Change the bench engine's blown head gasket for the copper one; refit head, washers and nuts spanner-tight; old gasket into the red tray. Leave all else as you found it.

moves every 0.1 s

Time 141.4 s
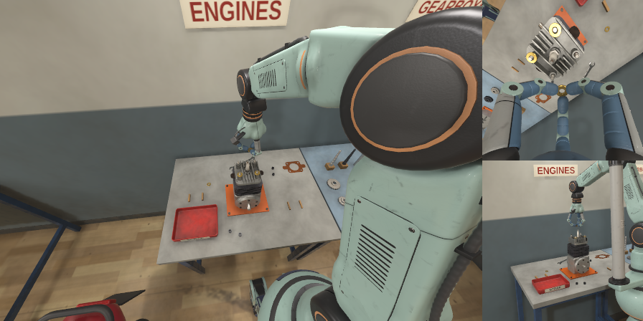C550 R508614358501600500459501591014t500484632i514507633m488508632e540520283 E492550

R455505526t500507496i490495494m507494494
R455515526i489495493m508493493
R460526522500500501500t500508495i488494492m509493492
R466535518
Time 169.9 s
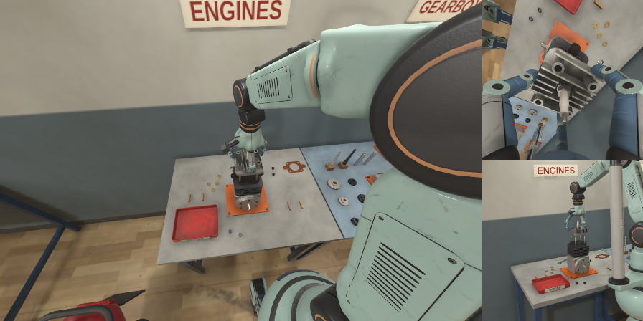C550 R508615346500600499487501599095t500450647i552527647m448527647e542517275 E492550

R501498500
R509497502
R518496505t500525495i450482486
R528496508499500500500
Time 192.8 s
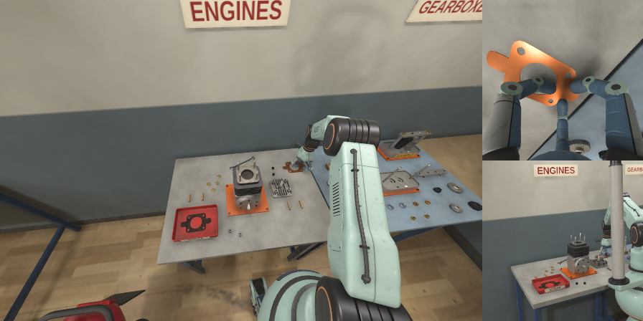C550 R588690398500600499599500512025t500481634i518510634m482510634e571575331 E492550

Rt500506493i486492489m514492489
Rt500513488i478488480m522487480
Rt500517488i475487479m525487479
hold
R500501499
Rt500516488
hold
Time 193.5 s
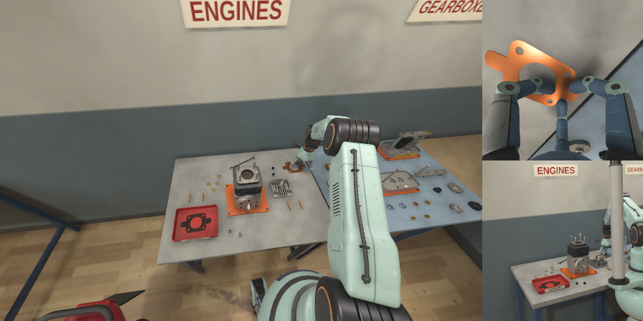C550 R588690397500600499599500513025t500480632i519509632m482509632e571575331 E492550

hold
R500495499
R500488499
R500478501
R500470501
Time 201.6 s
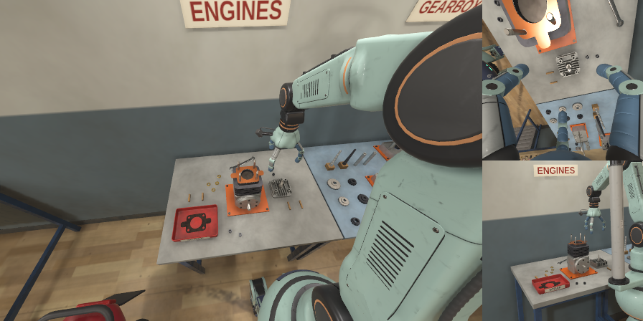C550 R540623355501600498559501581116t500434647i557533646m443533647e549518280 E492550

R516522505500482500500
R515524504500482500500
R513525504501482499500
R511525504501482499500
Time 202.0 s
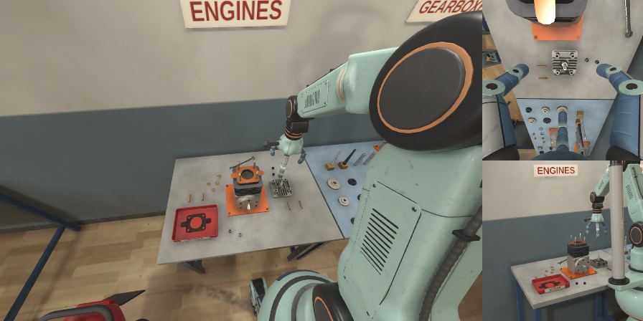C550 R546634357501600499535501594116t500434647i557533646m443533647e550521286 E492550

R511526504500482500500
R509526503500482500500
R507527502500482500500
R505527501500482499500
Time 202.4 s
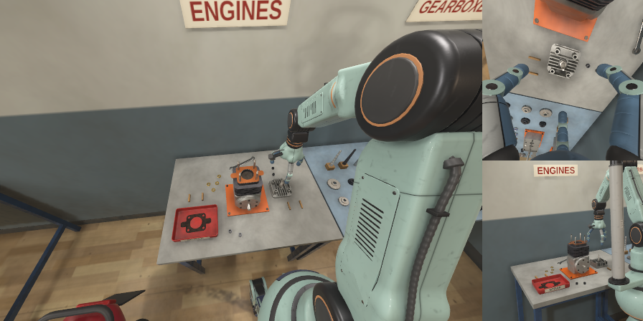C550 R550645358501600499508501600116t500434647i557533646m443533647e551525294 E492550

R504527501500483499500
R503528501500487500500
R502528501500493500500
R500525500501497500500
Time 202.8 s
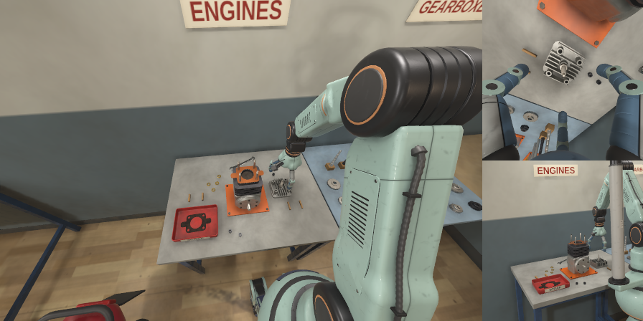C550 R552657359502600499489501599116t500434647i557533646m443533647e551530301 E492550

R499520500
R500511500
R500503500500500500500
hold
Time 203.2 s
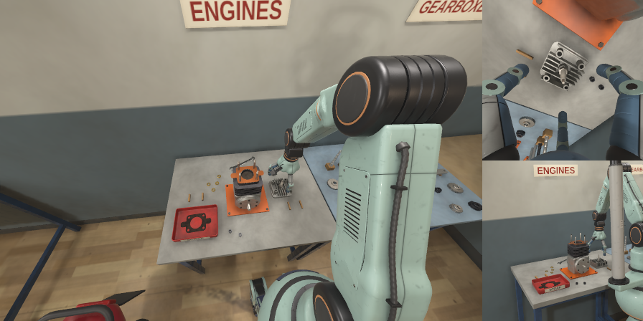C550 R552663359502600500488501599116t500434647i557533646m443533647e551533304 E492550

hold
R500519501499500501500
R501537502499500502500
R501540502
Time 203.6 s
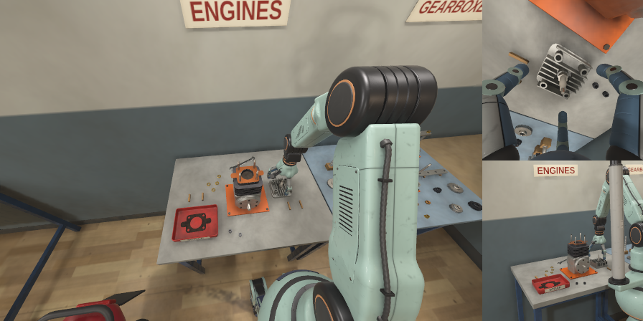C550 R552673359500600498488502599116t500434647i557533646m443533647e552538309 E492550

R500534501
R499524500
R500516500
R500508500
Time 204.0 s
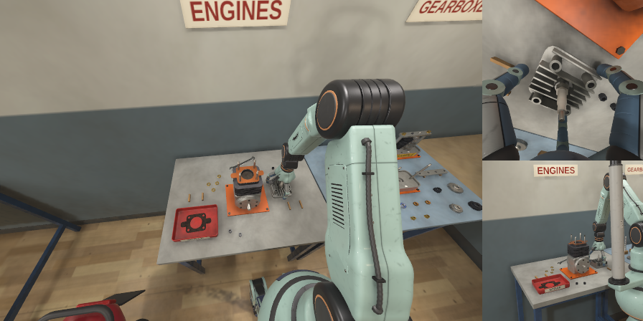C550 R552682359500600499488501599116t500434647i557533646m443533647e552545316 E492550

hold
hold
Rt500505500i495497500m504497500
hold
Rm504497500
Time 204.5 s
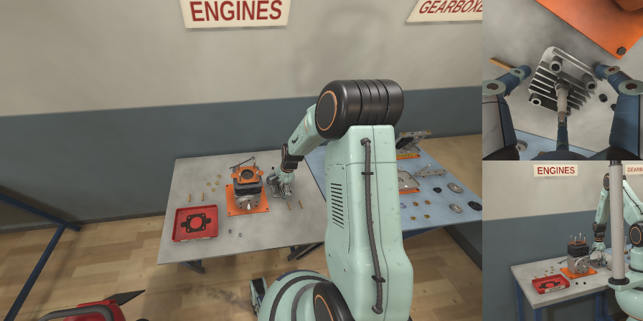C550 R552683359500600499488501599109t500438647i555531646m445531646e552545316 E492550

Rt500502500i500500501m501500500
hold
Rt500502500
Rt500503500i500501500
Ri501501500
Rt500502500
hold
Rt500501500i501501500
Rt500498500
Rt500505500i490494501m512493501
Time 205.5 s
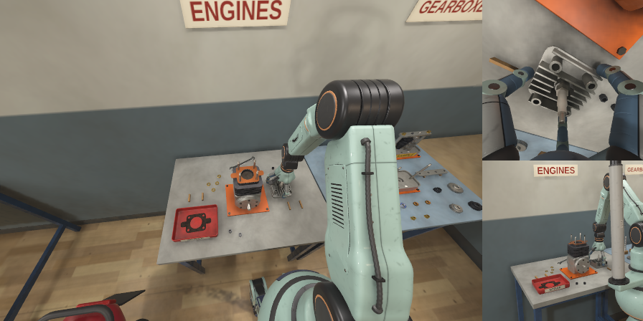C550 R552683359500600499488501599108t500442647i557533647m446531646e552545316 E492550

Rt500518499i473484499m527484498
Rt500530495i458476492m542476491
Rt500532494i455475490m546475488
Ri455478490m545479488
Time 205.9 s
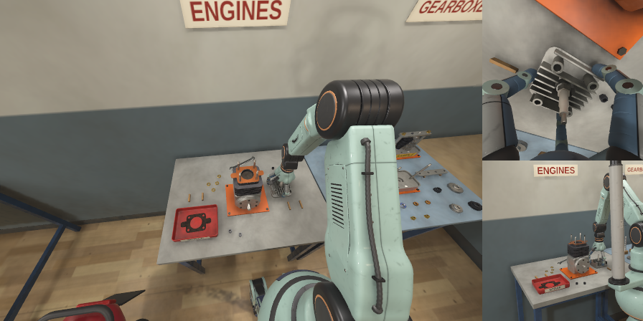C550 R552683359500600499488501599096t500449647i553527647m449526647e552545316 E492550

Ri454480490m546480488
hold
hold
R500498500
R500496500i453481489m546480487
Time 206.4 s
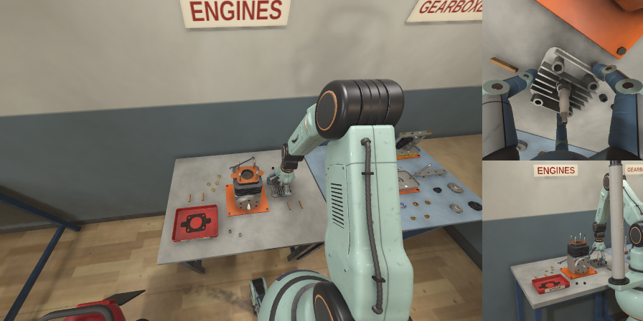C550 R552682359500600499488501599096t500449647i553527647m449526647e551545316 E492550

R500492500
R500489500
R500483500m547481487
R500475500
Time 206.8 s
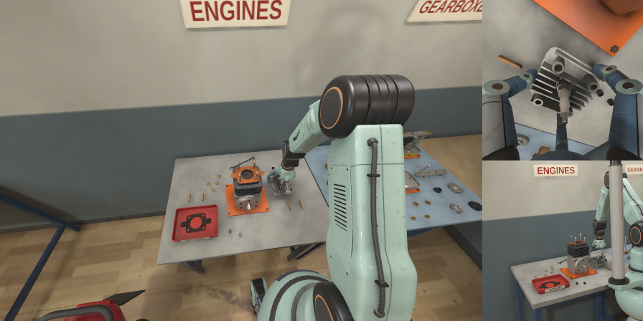C550 R552677359500600499488501599096t500450647i553528647m449526647e552542313 E492550

R500467500
R500461500
R499454499t500526495i452481489m548481487
R497449499
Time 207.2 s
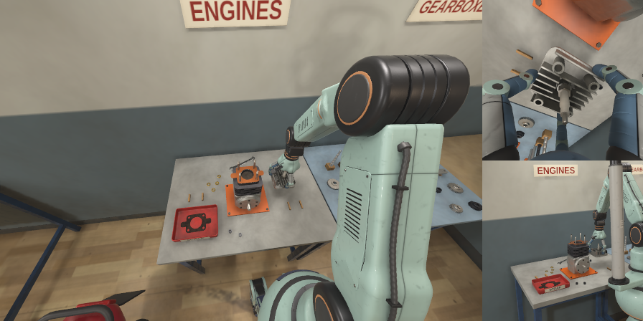C550 R551662359500600499488501599096t500450647i553528647m449527647e552533304 E492550

R493447498
R490448497
R487448496t500525495i451481488
R484448496
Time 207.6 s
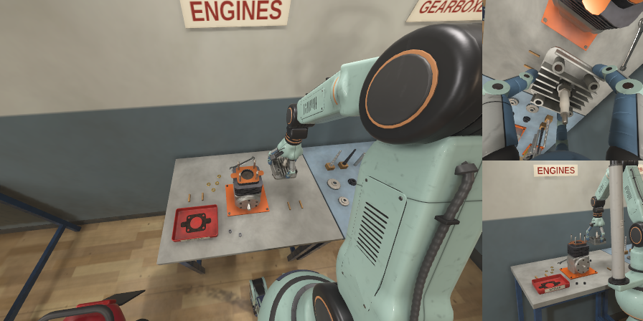C550 R546637358500600499488501599096t500450647i553528647m449527647e550523290 E492550

R480450495m549482486
R477454494
R470459491t500524495i451482488
R463466489
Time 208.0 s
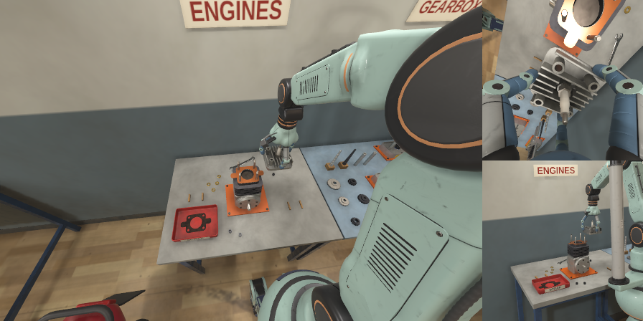C550 R535618354500600499488501599096t500450647i553528647m449527647e548518279 E492550

R460478489i451483489m548483487
R459488489
R462495489
R466498490
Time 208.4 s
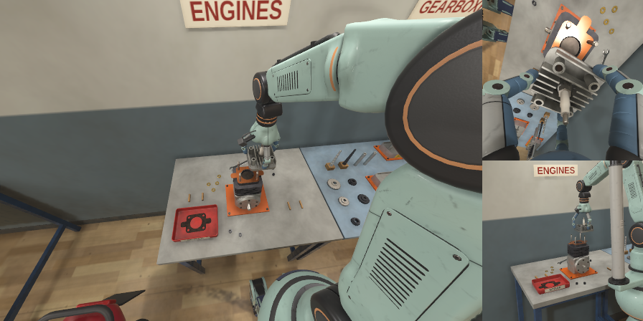C550 R518613349501600499488501599096t500450646i553529647m449527647e545516275 E492550

R471500491t500522496i450483489
R476501493
R482502495
R488504496
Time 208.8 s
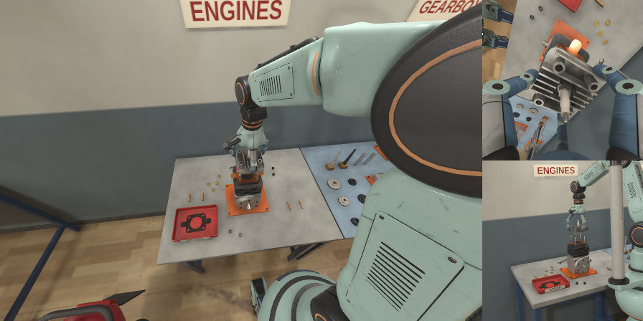C550 R509615346500600499488501599096t500450646i553529647m449527647e542517275 E492550

R494503498
hold
R501498500500500501500t500521496i449483488m549484487
hold
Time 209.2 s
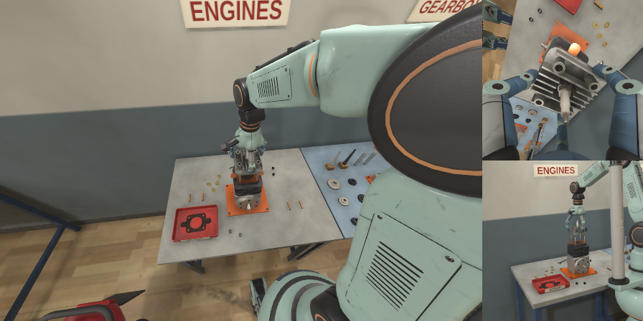C550 R508615346500600499488501599096t500450646i553529647m449527647e542517275 E492550

hold
R500501499t500520497i450484489
R500503498
R501503497500499499500
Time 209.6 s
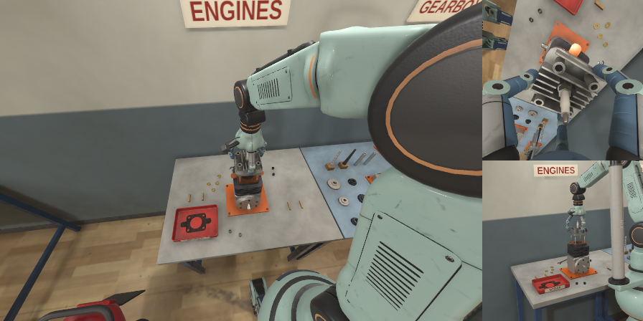C550 R508616345500600499487501599096t500450647i553529647m449528647e542517275 E492550

R501503498
R500503499
R500504499t500519497i449485488m549485487
R500505500
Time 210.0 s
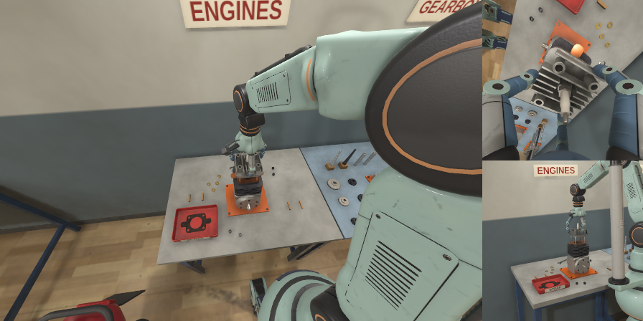C550 R508618345500600499487501599096t500450647i553529647m449528647e542517276 E492550

R500504500
Ri450486489m549486487
hold
R500499500
Rt500518497
R500500500m550486487
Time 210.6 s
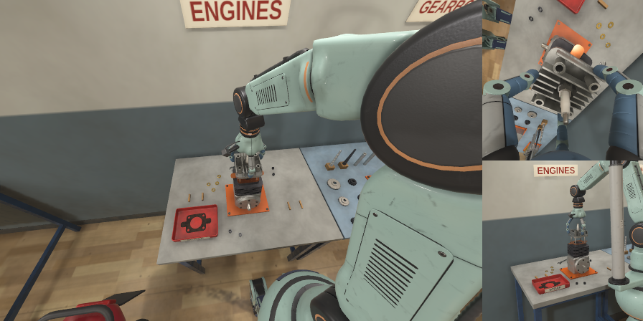C550 R508620345500600499487502599096t500451647i553530647m449528647e541517277 E492550

R501504500t500517497
R501511500
R500519500i450486489
R500524500
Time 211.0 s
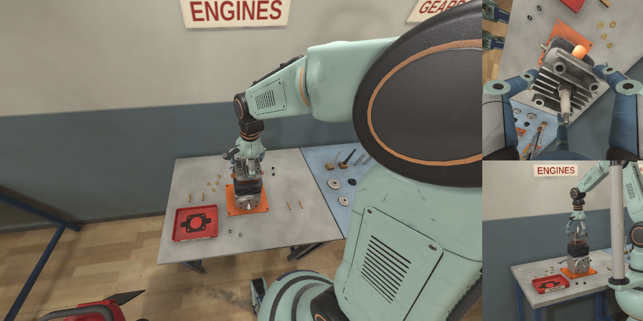C550 R508625345500600499487501599096t500451647i553530647m449528647e540518279 E492550

R500520499m550487487
R500511500t500516498
R500504500
Ri449486489
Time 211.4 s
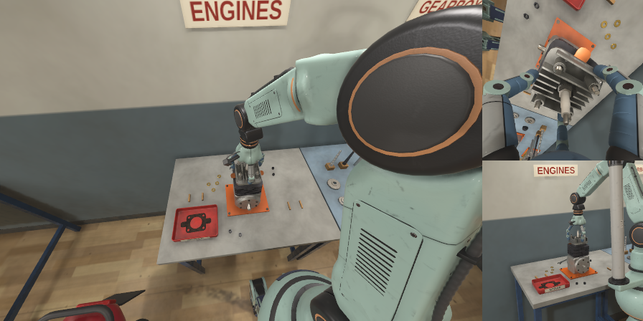C550 R508631345500600499487501599096t500451647i553530647m449528647e539520281 E492550

Ri449487489
hold
R500501500t500512499i460485494m540486492
Rt500504500i486496501m514496500
Rt500499500i501501500m499501500
Rt500497500i502502500m498502500
Rt500495500i504503500m496503500
Rt500483499i509506500m492506500
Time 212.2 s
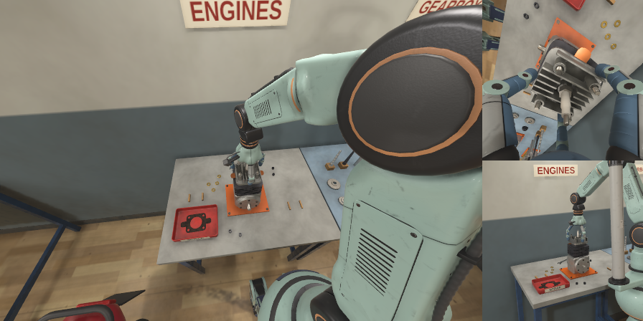C550 R508631345500600499487501599104t500447647i556532647m446530647e539520281 E492550

Rt500486500
Rt500492500i503502499m498502500
Ri496498499m502499500
Ri494497500
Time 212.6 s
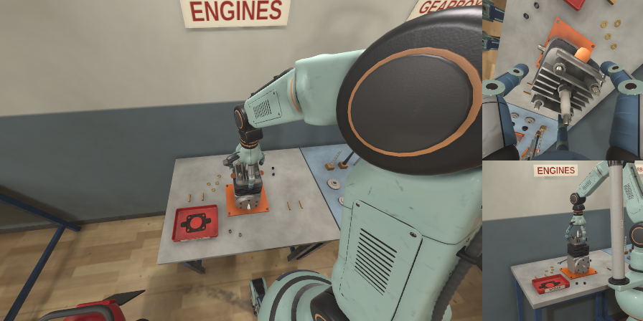C550 R508631345500600499487501599121t500434647i561535647m441534647e539520281 E492550

Ri496498500m502499500
hold
hold
R500493500t500510500i491495500m510495500
